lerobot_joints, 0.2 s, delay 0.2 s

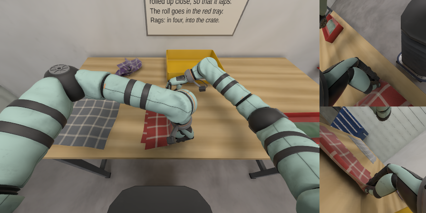R joints 67 34 -40 65 129 -81 -41, 590 -52 37, 0 31 -95, 0 95 31, 0, tips 13 28 105, 18 38 104, 4 38 105. L joints 97 25 -81 108 107 -84 38, 342 -65 30, 0 42 -91, 0 91 42, 0, tips 12 -26 103, 18 -36 103, 4 -35 104. Torso joints 204. Base. Head 0 42. Camera 167 -1 467, 61 0 -79, 0 -100 0
{"right_j1.pos": 67.2, "right_j2.pos": 34.0, "right_j3.pos": -40.1, "right_j4.pos": 64.5, "right_j5.pos": 129.4, "right_j6.pos": -80.9, "right_j7.pos": -41.0, "right_grip.pos": 0, "right_thumb_x.pos": 12.8, "right_thumb_y.pos": 28.0, "right_thumb_z.pos": 104.5, "right_index_x.pos": 17.8, "right_index_y.pos": 37.8, "right_index_z.pos": 104.0, "right_middle_x.pos": 4.2, "right_middle_y.pos": 37.9, "right_middle_z.pos": 105.4, "left_j1.pos": 97.1, "left_j2.pos": 24.6, "left_j3.pos": -81.3, "left_j4.pos": 107.9, "left_j5.pos": 107.4, "left_j6.pos": -83.5, "left_j7.pos": 37.8, "left_grip.pos": 0, "left_thumb_x.pos": 11.9, "left_thumb_y.pos": -26.4, "left_thumb_z.pos": 103.4, "left_index_x.pos": 17.7, "left_index_y.pos": -36.3, "left_index_z.pos": 103.4, "left_middle_x.pos": 4.1, "left_middle_y.pos": -35.4, "left_middle_z.pos": 103.8, "t1.pos": 203.7, "forward.pos": 0.0, "left.pos": 0.0, "turn_left.pos": 0.0, "pan.pos": 0.0, "tilt.pos": 42.0}

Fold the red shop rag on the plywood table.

{"right_j1.pos": 63.4, "right_j2.pos": 35.0, "right_j3.pos": -36.9, "right_j4.pos": 62.8, "right_j5.pos": 133.1, "right_j6.pos": -82.7, "right_j7.pos": -46.4, "right_grip.pos": 0, "right_thumb_x.pos": 15.8, "right_thumb_y.pos": 57.4, "right_thumb_z.pos": 91.5, "right_index_x.pos": 14.7, "right_index_y.pos": 21.1, "right_index_z.pos": 93.8, "right_middle_x.pos": 4.2, "right_middle_y.pos": 28.2, "right_middle_z.pos": 99.4, "left_j1.pos": 99.2, "left_j2.pos": 16.7, "left_j3.pos": -83.8, "left_j4.pos": 99.2, "left_j5.pos": 110.0, "left_j6.pos": -85.9, "left_j7.pos": 38.0, "left_grip.pos": 0, "left_thumb_x.pos": 16.0, "left_thumb_y.pos": -51.1, "left_thumb_z.pos": 93.2, "left_index_x.pos": 14.5, "left_index_y.pos": -21.2, "left_index_z.pos": 93.9, "left_middle_x.pos": 4.3, "left_middle_y.pos": -28.4, "left_middle_z.pos": 99.3, "t1.pos": 203.8, "forward.pos": 0.0, "left.pos": 0.2, "turn_left.pos": 0.0, "pan.pos": 0.0, "tilt.pos": 42.0}
